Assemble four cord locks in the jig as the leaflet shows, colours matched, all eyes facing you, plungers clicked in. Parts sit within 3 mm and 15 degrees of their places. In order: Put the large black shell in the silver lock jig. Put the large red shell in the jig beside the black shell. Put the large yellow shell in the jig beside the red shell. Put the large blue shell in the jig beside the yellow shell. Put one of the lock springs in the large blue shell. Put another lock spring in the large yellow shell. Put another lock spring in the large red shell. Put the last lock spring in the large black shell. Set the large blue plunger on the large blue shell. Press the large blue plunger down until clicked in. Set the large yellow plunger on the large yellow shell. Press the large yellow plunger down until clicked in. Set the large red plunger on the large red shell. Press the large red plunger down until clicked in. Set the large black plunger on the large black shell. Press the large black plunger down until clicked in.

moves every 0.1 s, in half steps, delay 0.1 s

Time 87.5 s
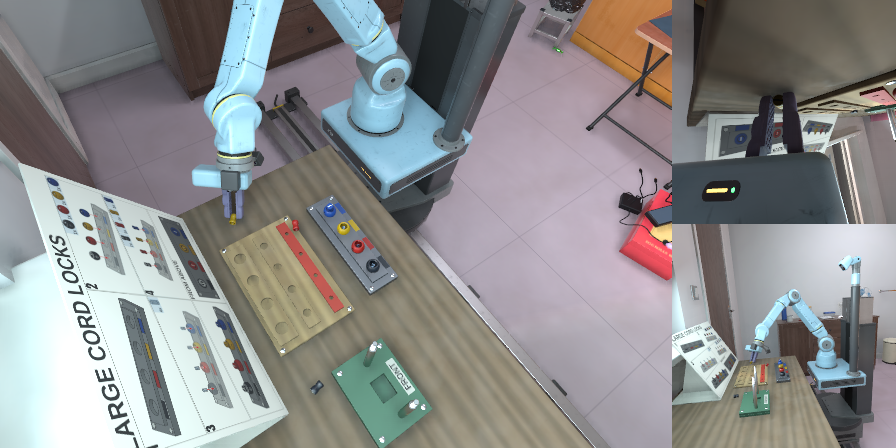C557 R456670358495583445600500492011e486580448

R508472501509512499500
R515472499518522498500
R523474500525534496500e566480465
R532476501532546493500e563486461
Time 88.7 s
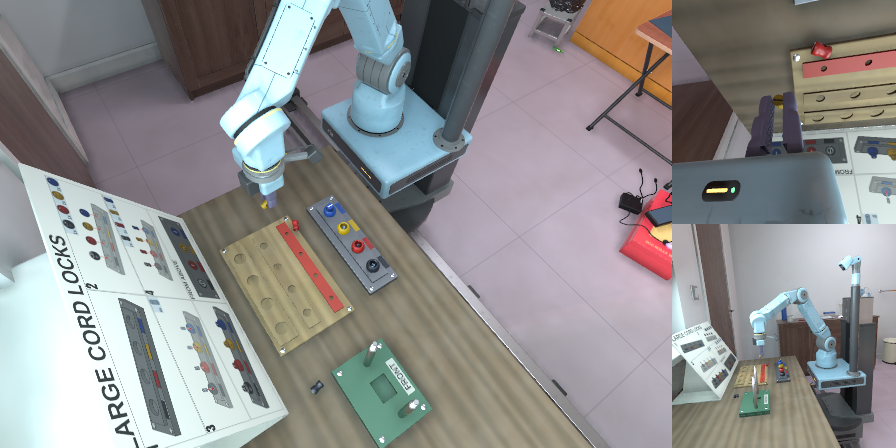C557 R476657358503600502557500418011e507578428

R547492494519552466500
R548492492516552463500
R548494492511552464500
R548494492507552462500
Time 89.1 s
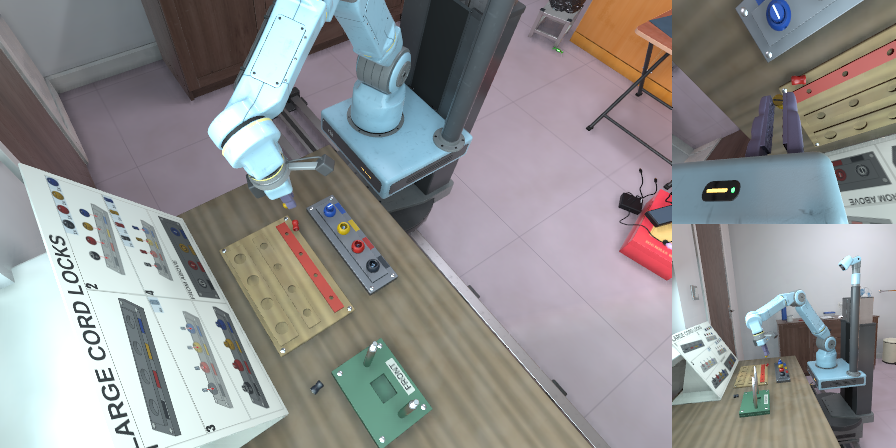C557 R486655356530595507522501402011e505581423

R548494490504552461500
R545494489499552461500
R543496486495552462500
R543498486491552465500
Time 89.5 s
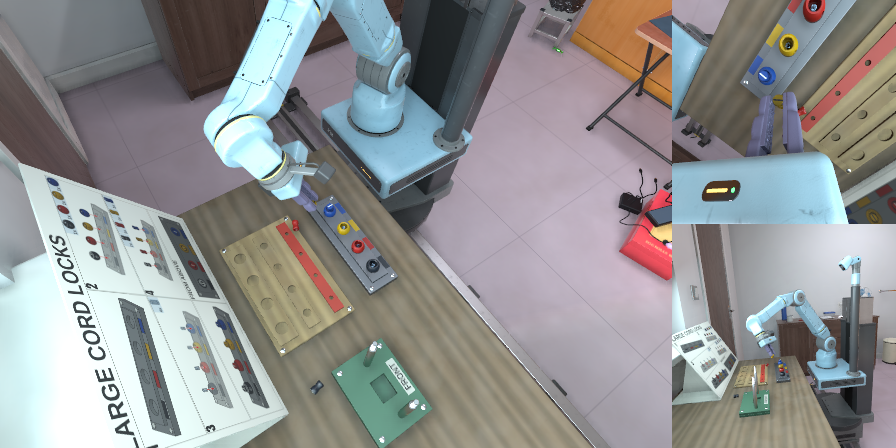C557 R496654354555583491483501402011e503581425

R542502485489552466500
R539502487486552467500
R535508487485546471500
R529512489485540477500
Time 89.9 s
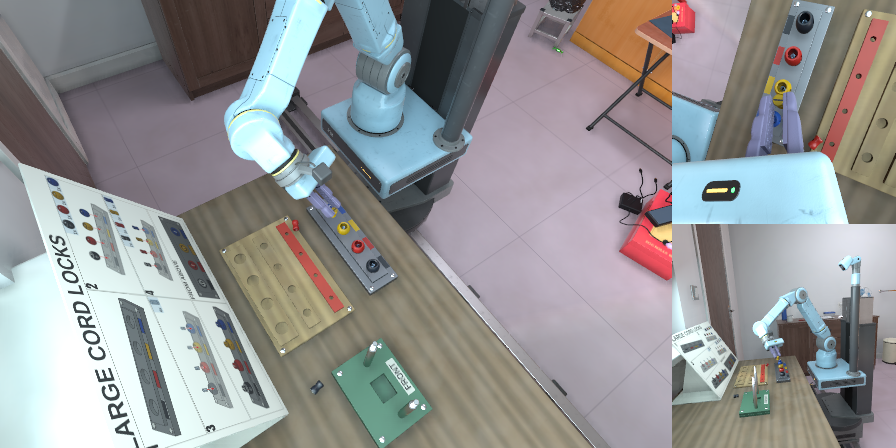C557 R504654351564568465451501413011e505577430

R518516492488528485500
R510518495493516491500
R503514497497508497500
hold
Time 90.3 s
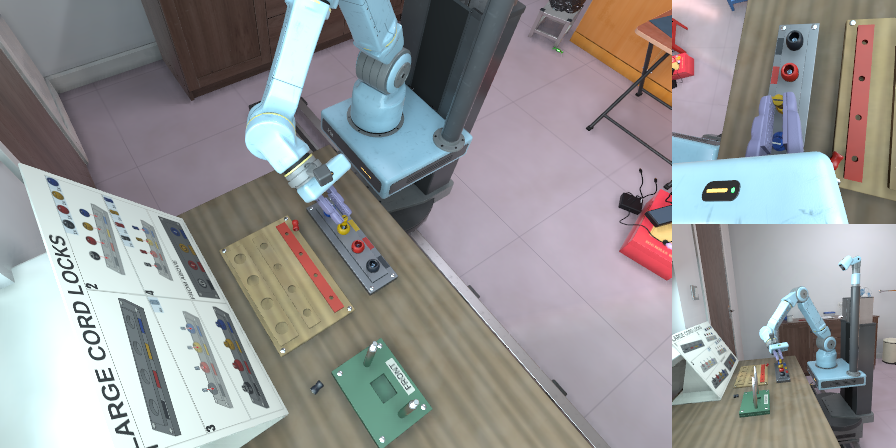C557 R509657349562556446434501425011e506576432

hold
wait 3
R499500502
hold
hold
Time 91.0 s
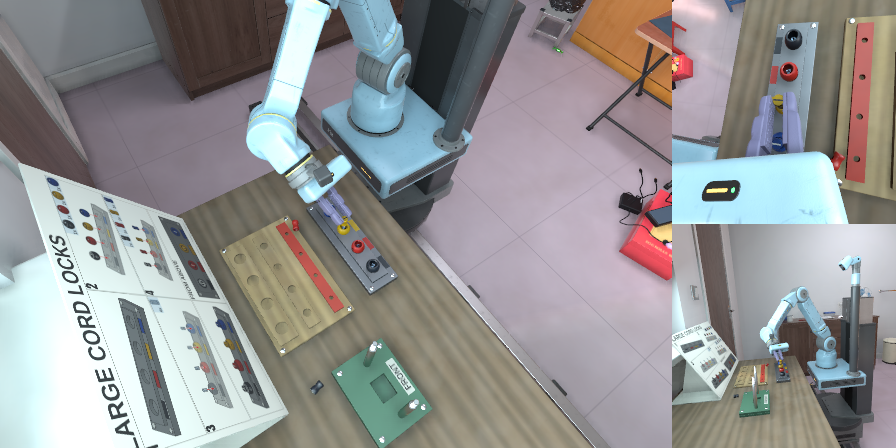C557 R509658349562556445433501426011e506576432

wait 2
R499504497498500499500
R499508497
R500512500
R500510500
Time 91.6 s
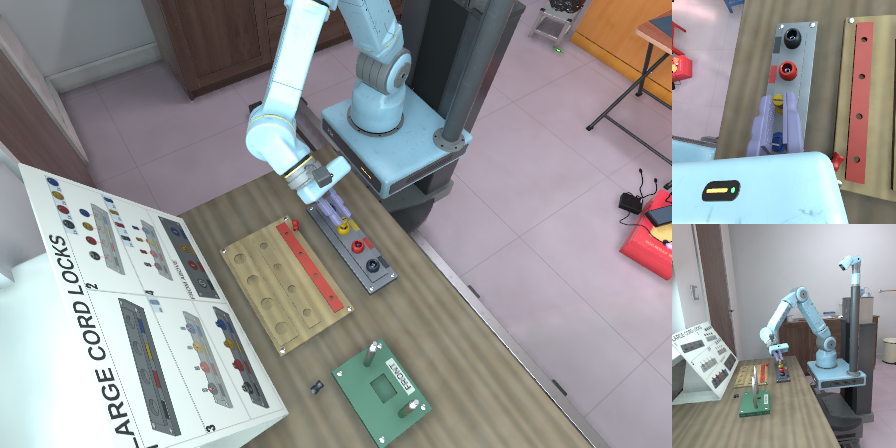C557 R508659348562555444433500426011e505576432

R500510500
R500510500
R500512500
R500512500
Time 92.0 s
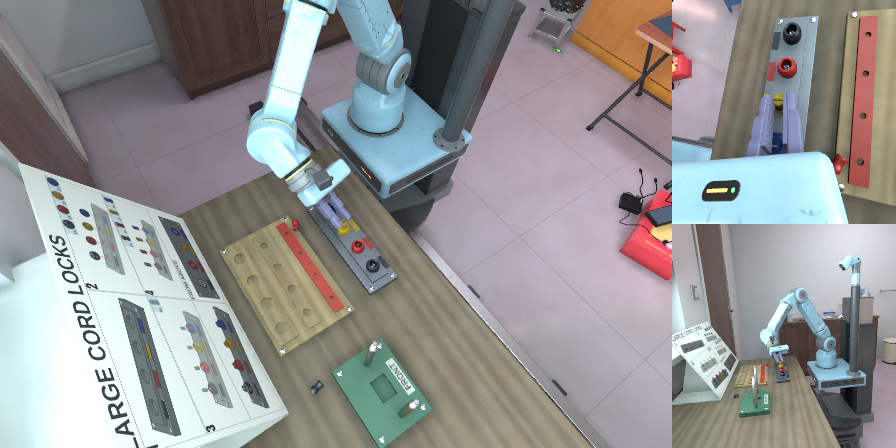C557 R508661349562555444433500426011e504577431

R500510500
R500512500
R500516500
R500518500
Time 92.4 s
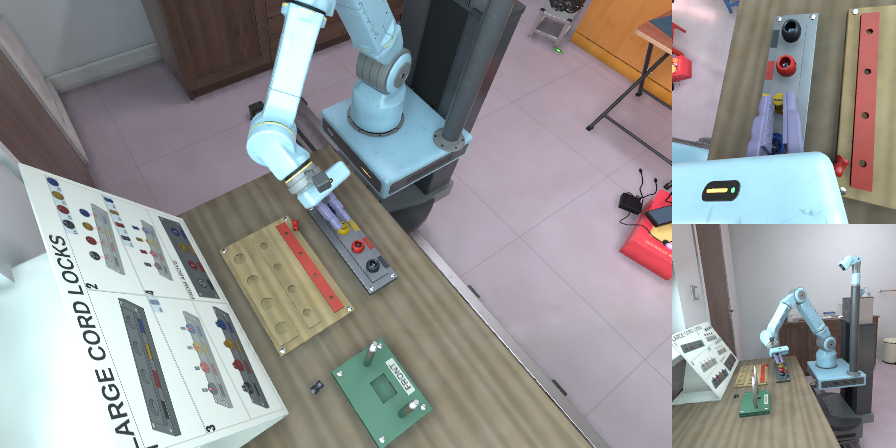C557 R508662348562555444433500426011e503578430

hold
R501502498502500501500
hold
R500502500
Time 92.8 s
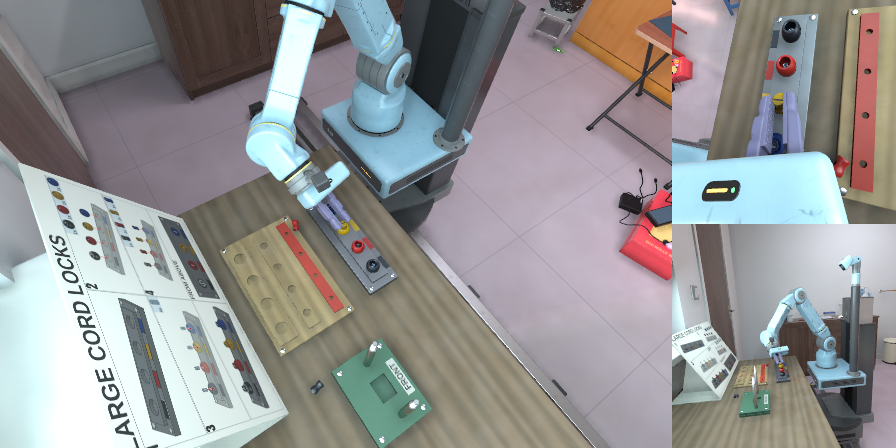C557 R508662348563554444433501426011e503578430

hold
R500502500
hold
R500502500501498503510
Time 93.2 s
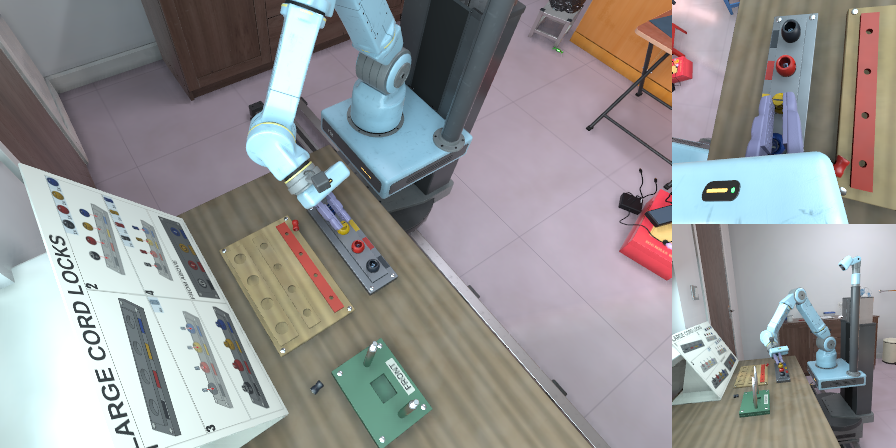C557 R508662348562554444433501426011e503578430

R500502500501498503507
hold
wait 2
R500500500
R499498497
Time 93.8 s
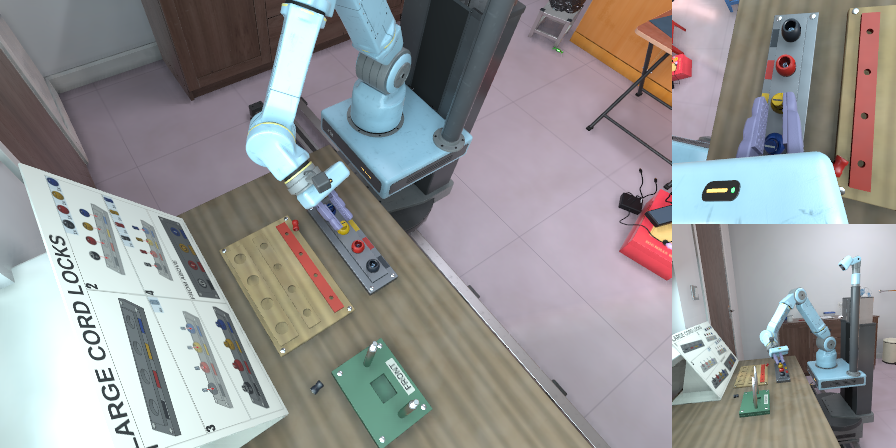C557 R508662348562555444433500425018e503578430

R499492497
R500484500
R500482500
R502486501
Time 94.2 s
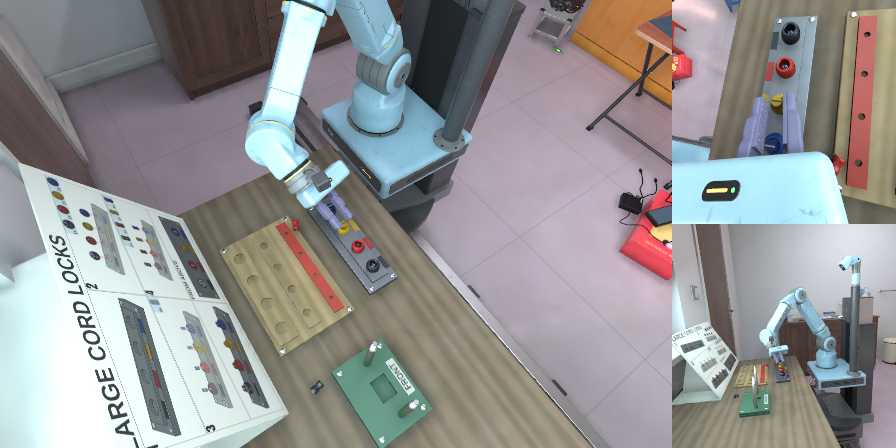C557 R508661348562555445433500425018e504577431

R512494509503500503500
R522500515504500506500
R517504511
R503508503
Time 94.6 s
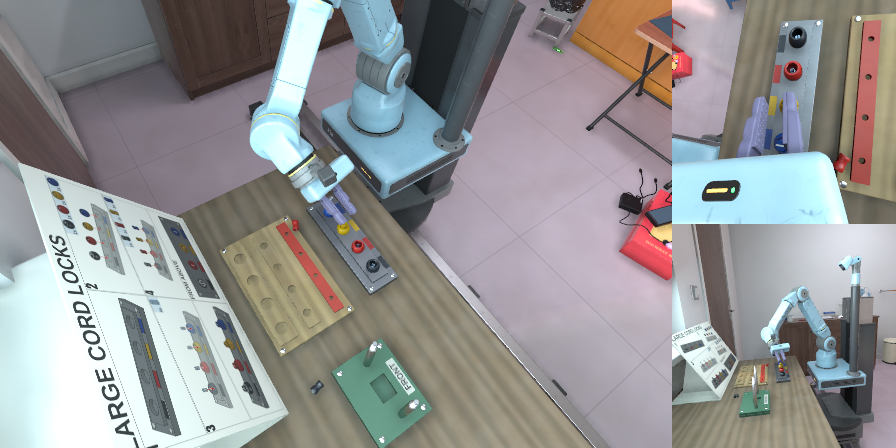C557 R511659350561557446433500425018e507575433

R500510500
R500512500
R500516500
R498520499
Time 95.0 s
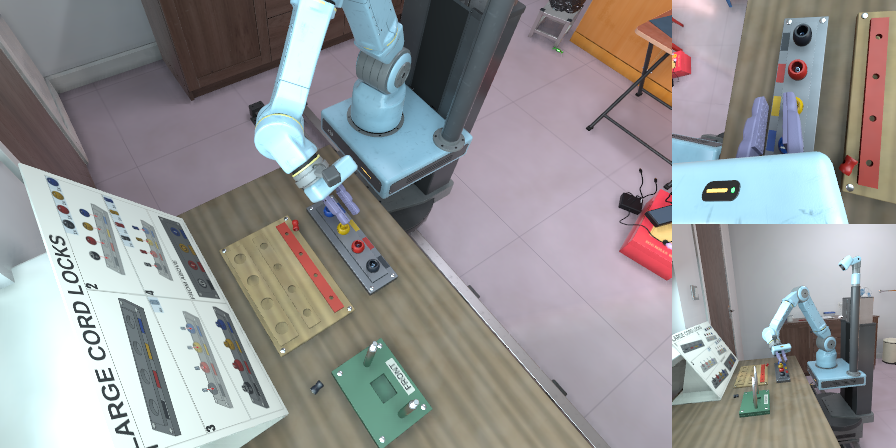C557 R511660350561557445433500425018e507575432

hold
R498516499
R500506500
R500496500
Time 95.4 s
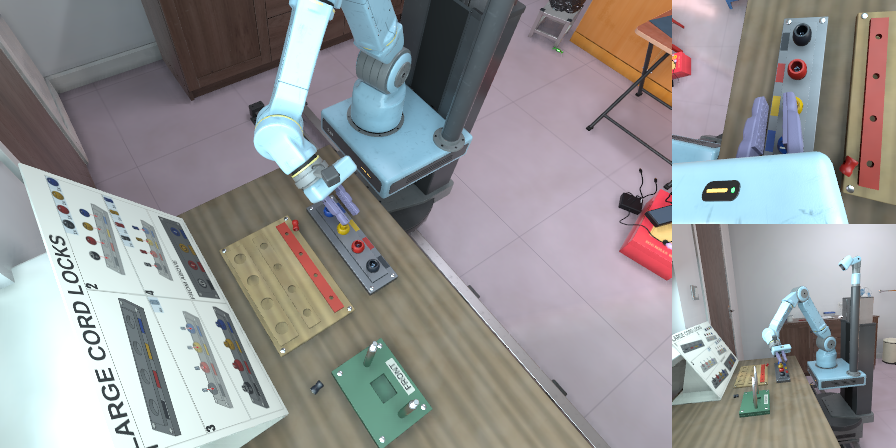C557 R511660350561557445433500425018e506576432

R500488500503498503500
R497480501503492503500
R494482504505478508500
R491488507510464514500
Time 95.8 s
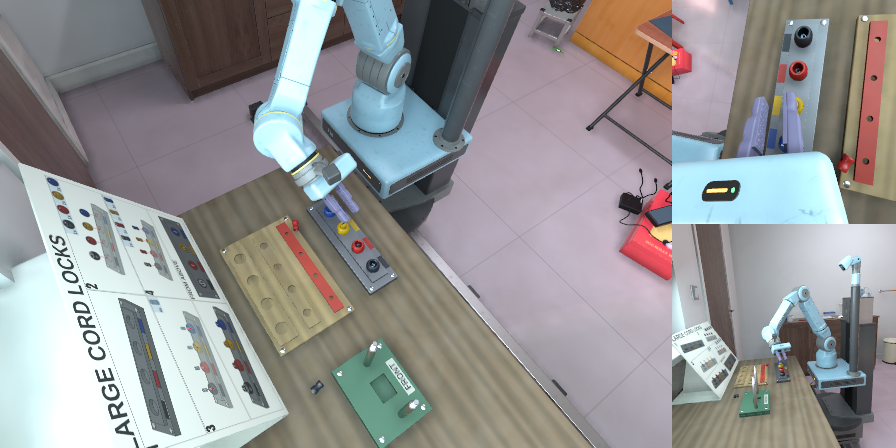C557 R511658350562559448435500424018e508575433

R488494510512450519500
R483496511511442521500
R481496510510438525500
R481498510507436528500
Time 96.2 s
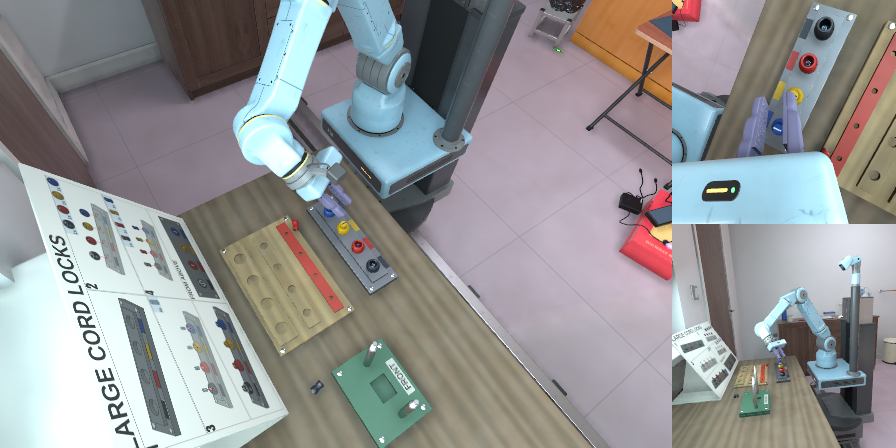C557 R508656352567570475465500406018e505578429

R479500510503438527500
R478500509499436527500
R478500509494434528500
R478502507492436527500
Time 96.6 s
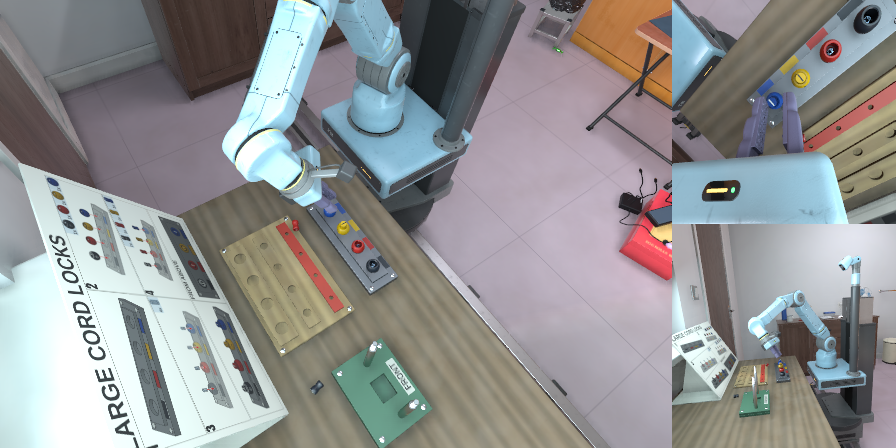C557 R504655355555583507511501401018e503582422

R477504504489438526500
R476502502485436524500
R476500502484436522500
R476502502482436521500
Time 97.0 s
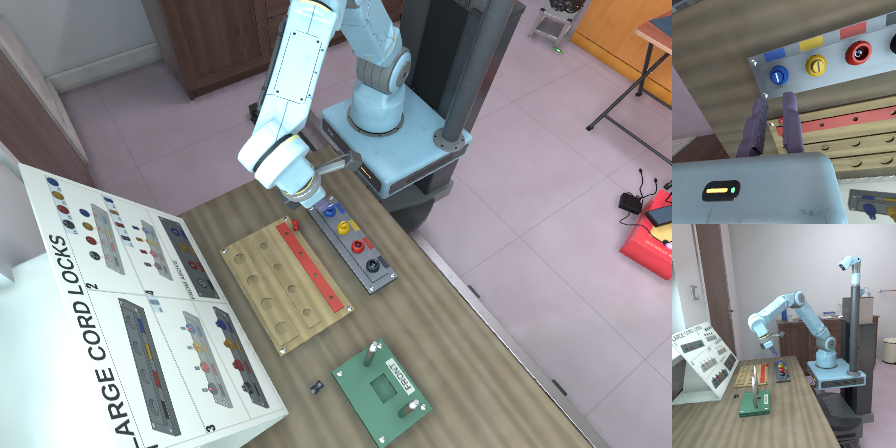C557 R499656356531593520555500417018e505583420

R478504501478436520500
R478504501475436516500
R477504498472438511500
R480504497473440509500
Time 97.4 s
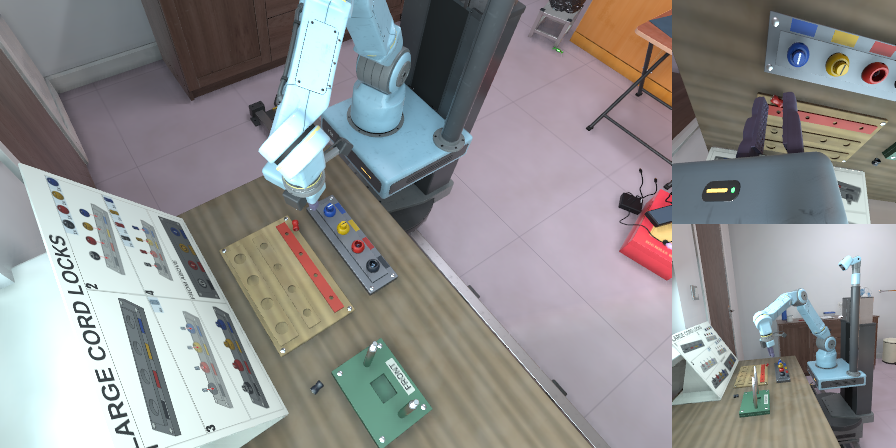C557 R494656356508599515588500452018e508579424

R482504496472438507500
R485506495471438504500
R485508495472446500500
R489508496477454498500
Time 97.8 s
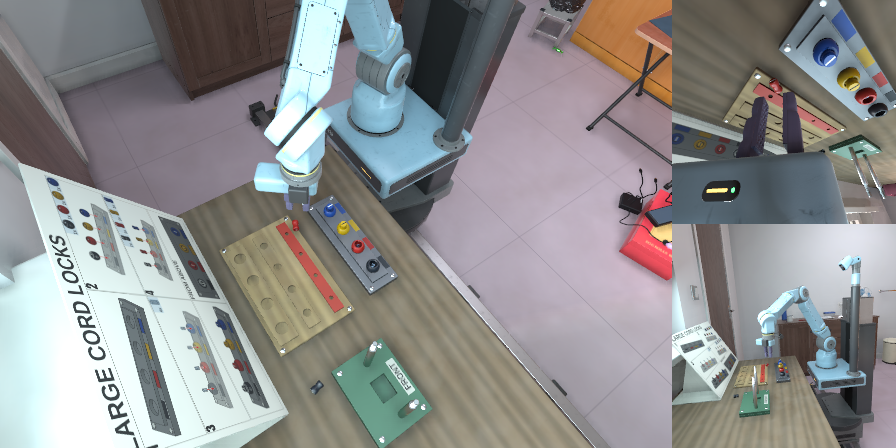C557 R490657355500600495600500497018e507576432

R492510497484466498500
R497512497490478498500
hold
hold
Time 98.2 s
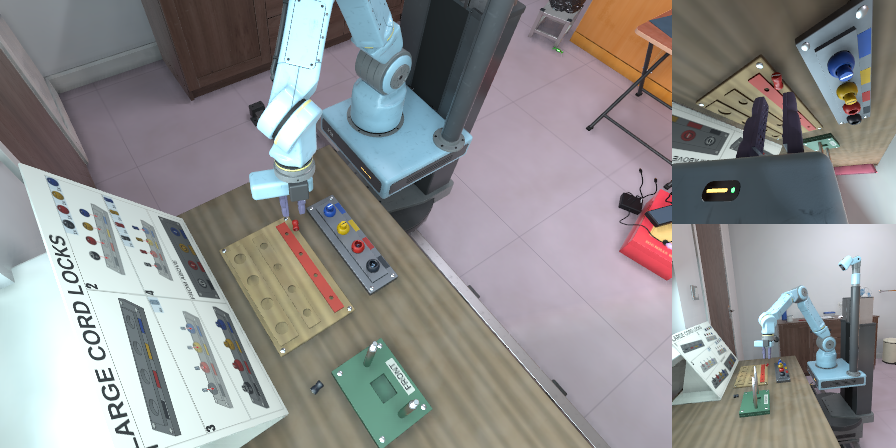C557 R488659354503599483597501522018e503575436

R500500500
hold
R500504500
R499516496498500499500
R500530494
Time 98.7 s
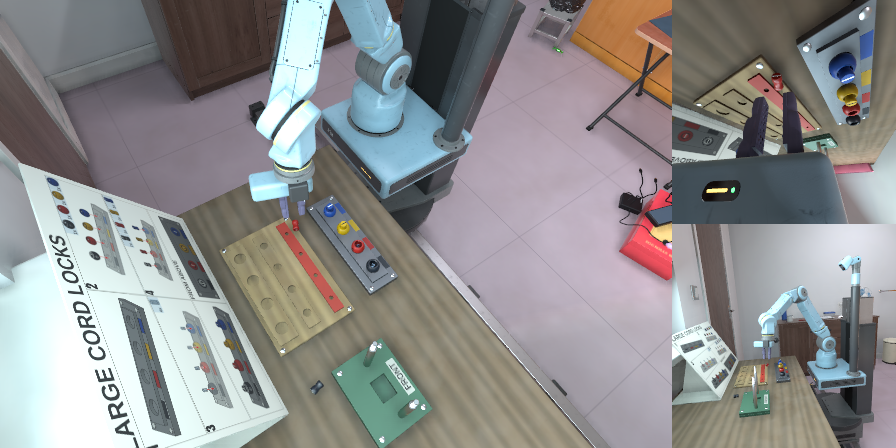C557 R488660354503598483597501524018e503575436

R500532494
R502524494
R501518496
R501516496
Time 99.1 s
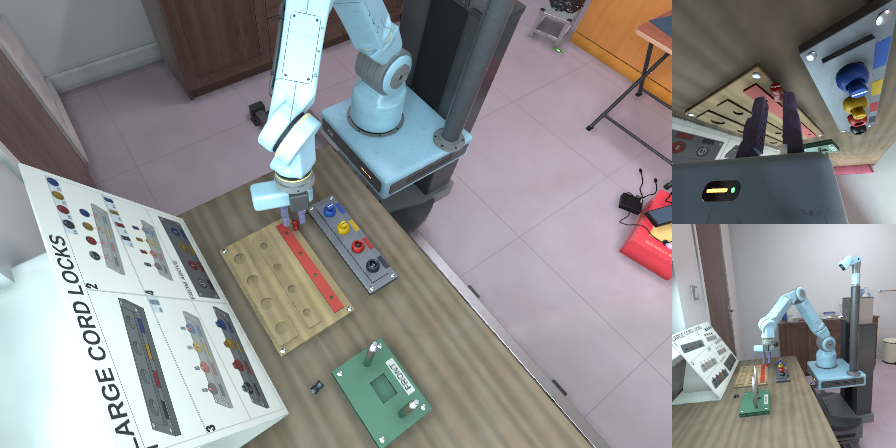C557 R488665353504598482597501524018e501577433

R499510497
R496504499500500500489
hold
hold
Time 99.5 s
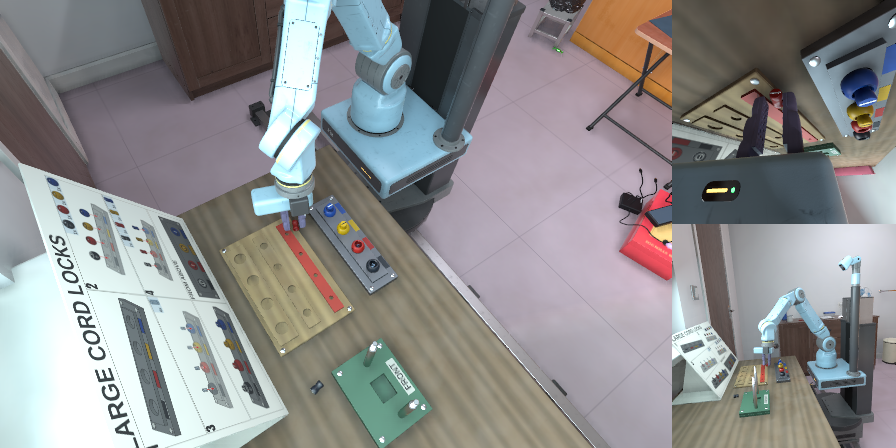C557 R488668352504598482597501524016e500578432

hold
R500498500
R500488500500502500500
R499478502500508500500
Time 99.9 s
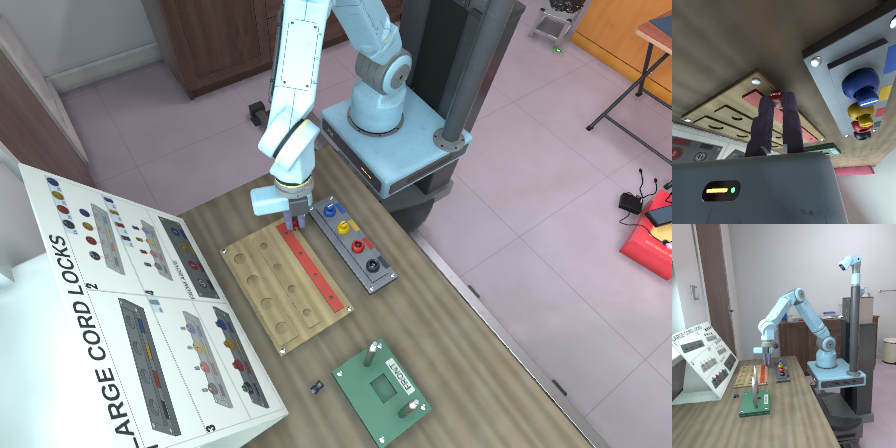C557 R488668352504598482597501524012e500578432

R495480507504522501500
R491486512508536501500
R489492517511550500500
R487496525511562500500
